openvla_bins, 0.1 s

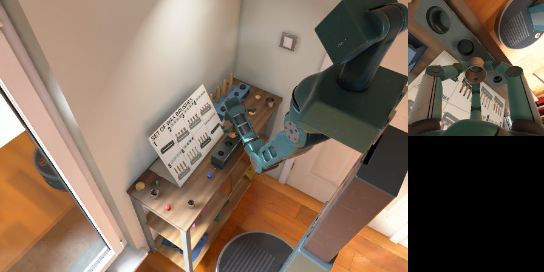R 140 -29 1447, -1 64 76, -29 73 -62, 35, tips 0 -26 152, 22 13 152, -22 13 152. Base. Camera 1233, 1 -64 -77

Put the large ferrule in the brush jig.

132 125 133 128 131 133 35 128 128 128 128 128 128 128 128 128 128 128 128
